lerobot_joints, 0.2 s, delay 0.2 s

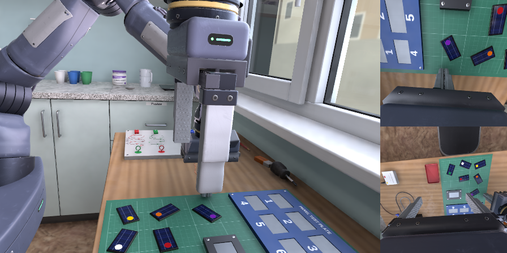R joints -33 13 -25 97 -15 74 12, 420 -212 187, 0 0 -100, 0 100 0, 110. L joints -26 53 -4 81 -19 56 123, 514 13 8, 0 0 -100, -100 4 0, 1. Torso joints 435. Camera 358 -450 282, 23 94 -27, 97 -22 6
{"right_j1.pos": -32.6, "right_j2.pos": 13.2, "right_j3.pos": -25.3, "right_j4.pos": 97.3, "right_j5.pos": -14.8, "right_j6.pos": 73.9, "right_j7.pos": 12.3, "right_grip.pos": 100, "left_j1.pos": -26.1, "left_j2.pos": 52.5, "left_j3.pos": -3.9, "left_j4.pos": 81.5, "left_j5.pos": -19.0, "left_j6.pos": 55.6, "left_j7.pos": 123.4, "left_grip.pos": 1, "t1.pos": 435.3}

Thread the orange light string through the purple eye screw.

{"right_j1.pos": -32.6, "right_j2.pos": 13.3, "right_j3.pos": -25.3, "right_j4.pos": 97.3, "right_j5.pos": -14.9, "right_j6.pos": 74.0, "right_j7.pos": 12.4, "right_grip.pos": 100, "left_j1.pos": -26.8, "left_j2.pos": 53.5, "left_j3.pos": -3.8, "left_j4.pos": 80.6, "left_j5.pos": -18.8, "left_j6.pos": 55.7, "left_j7.pos": 124.1, "left_grip.pos": 0, "t1.pos": 435.3}
